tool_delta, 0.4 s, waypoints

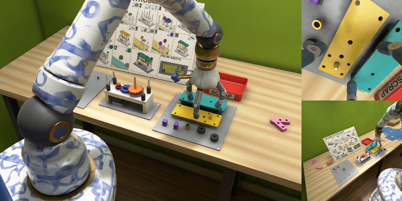R 156 647 800, 0 100 0, 42 0 91, 87, tips 0 -52 147, 45 26 146, -45 26 147. Base. Camera 694, -1 62 79, 100 1 0

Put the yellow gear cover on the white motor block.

R502492509500500501501t500500500i501500500m499500500 B500500500
